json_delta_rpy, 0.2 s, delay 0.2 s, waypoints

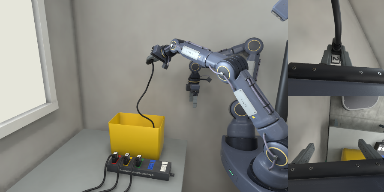R 290 -339 275, 0 0 -100, 0 100 0, 110. L 547 -334 536, 63 -69 -36, 75 41 52, 19. Camera 528 878 673, 5 -96 -28, -100 -5 -1

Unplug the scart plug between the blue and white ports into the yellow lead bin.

{"right": {"position": {"x": 0.3, "y": 0.5, "z": -0.4}, "rotation": {"roll": -0.1, "pitch": 0.0, "yaw": 0.0}}, "left": {"position": {"x": 19.7, "y": 11.2, "z": -90.0}, "rotation": {"roll": 13.0, "pitch": 5.6, "yaw": -1.2}, "grip": 0.00}}
